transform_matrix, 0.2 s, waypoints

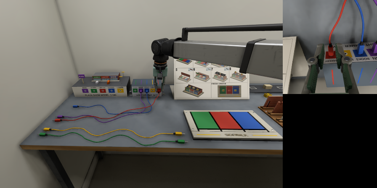R 603 -725 78, 0 -8 -100, 100 -4 0, 22. Base. Camera 660 -56 421, 6 -87 -49, -100 -5 -3
matrix: 0.039 0.999 -0.001 0.603 0.996 -0.039 -0.082 -0.725 -0.082 0.002 -0.997 0.078; gripper: 0.022
base: 0.000 0.000 0.000

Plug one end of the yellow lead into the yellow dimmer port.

matrix: 0.228 0.974 -0.016 0.595 0.970 -0.229 -0.080 -0.692 -0.082 0.002 -0.997 0.093
